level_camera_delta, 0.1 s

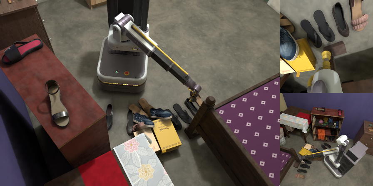R 545 1783 1021, 0 100 0, 94 0 33, 40. Camera 2079, 5 85 52, 100 -6 0

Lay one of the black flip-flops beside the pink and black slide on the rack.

R500505500
